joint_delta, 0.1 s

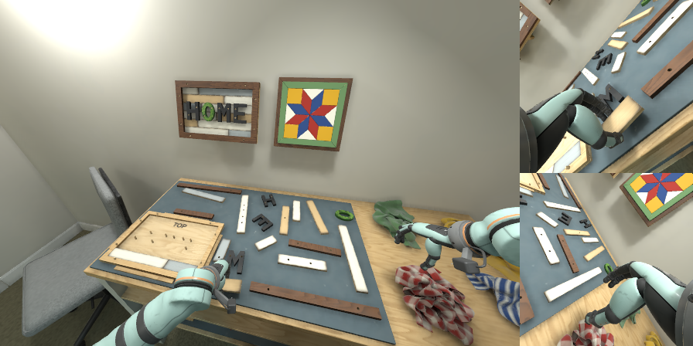R joints -8 89 15 127 92 -69 48, 398 -379 218, 0 0 -100, 99 17 -1, 58, tips 13 4 105, 18 75 106, 3 75 105. L joints 23 29 -39 125 41 -107 80, 406 107 55, 2 0 -100, -99 15 -2, 30, tips 13 -15 104, 17 -57 105, 4 -57 105. Torso joints 273. Base. Head 0 27. Camera 135 -2 621, 84 0 -54, 0 -100 0

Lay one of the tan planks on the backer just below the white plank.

R500500500500500500500501t500500500i500500500m500500500 L501498504504507490502485t501485497i500508498m500504499 B500500500 E500500
